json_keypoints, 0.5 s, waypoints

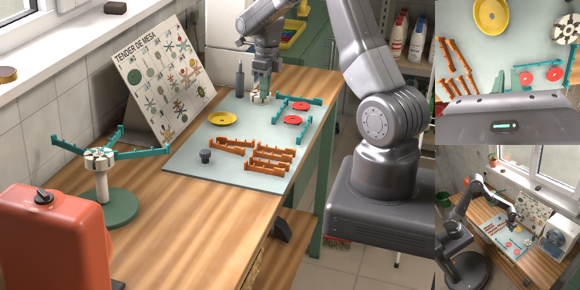R 450 -338 118, 0 0 -100, -8 -100 0, 13. Base. Camera 2 1255 859, 31 -82 -49, -94 -35 1
{"arm": {"points": [450.2, -338.2, 237.7, 451.8, -321.1, 117.8, 449.1, -354.2, 117.6]}, "base": [0.0, 0.0, 0.000]}

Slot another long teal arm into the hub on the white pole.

{"arm": {"points": [360.2, -510.7, 199.9, 361.0, -493.9, 79.9, 359.8, -527.1, 79.9]}, "base": [-0.1, -0.1, 0.000]}
